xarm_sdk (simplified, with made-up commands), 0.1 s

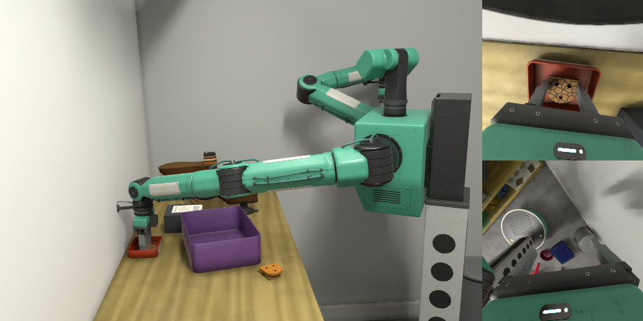R 171 -551 1141, 0 0 -100, 0 -100 0, 110. L 817 367 799, 4 0 -100, 38 -93 1, 57. Base. Camera -156 1554 1469, 43 -87 -24, -90 -44 -4
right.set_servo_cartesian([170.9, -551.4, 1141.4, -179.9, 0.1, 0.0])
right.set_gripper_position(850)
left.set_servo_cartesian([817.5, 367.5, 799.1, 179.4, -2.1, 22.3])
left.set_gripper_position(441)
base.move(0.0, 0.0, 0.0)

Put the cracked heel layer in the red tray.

right.set_servo_cartesian([171.3, -551.4, 1141.3, -179.9, 0.1, 0.0])
left.set_servo_cartesian([817.6, 367.7, 795.8, 179.4, -2.2, 22.3])
left.set_gripper_position(364)
base.move(0.0, -0.1, 0.0)
